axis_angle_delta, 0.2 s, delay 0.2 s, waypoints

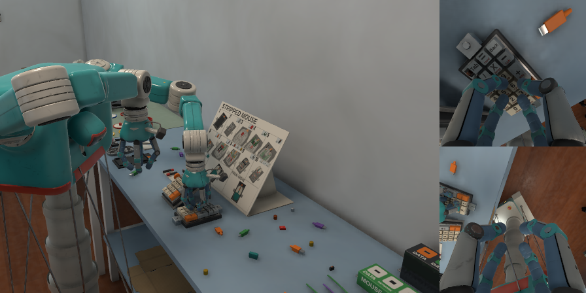R 336 -185 262, 1 -1 -100, -97 -24 -1, 29, tips 0 -21 123, 22 0 123, 0 21 123, -21 0 123. L 449 -2 51, 1 -1 -100, 64 -77 1, 21, tips 0 17 123, 17 0 123, 0 -17 124, -18 0 123. Base. Camera 660 -1132 702, -11 92 -37, 99 12 1

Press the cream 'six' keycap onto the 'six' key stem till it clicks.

right position: -0.1 0.0 0.0; gripper: 3.0; thumb: 0.0 0.0 0.0; index: 0.0 0.0 0.0; middle: 0.0 0.1 0.0; ring: 0.0 0.0 0.0
left position: 0.0 -0.1 0.3; rotation: 0.00 0.05 1.00 1.0; gripper: 1.2; thumb: 0.0 -0.4 0.0; index: -0.5 0.0 0.0; middle: 0.0 0.6 0.0; ring: 0.5 0.0 0.0
base: -0.1 0.0 0.0
